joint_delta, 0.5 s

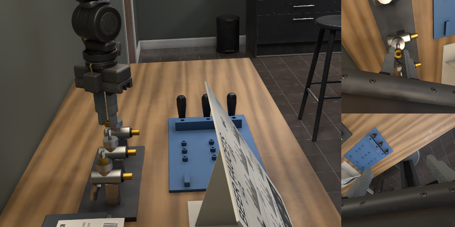R joints 150 -9 -131 96 -29 54 -158, 456 20 511, 0 0 -100, 0 -100 0, 110. L joints 87 54 -110 73 -68 5 14, 532 517 157, 0 0 -100, -99 11 0, 15. Torso joints 904. Camera 67 1291 552, 35 -85 -40, -93 -36 -5

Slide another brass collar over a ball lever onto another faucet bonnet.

L462488500473535497491492
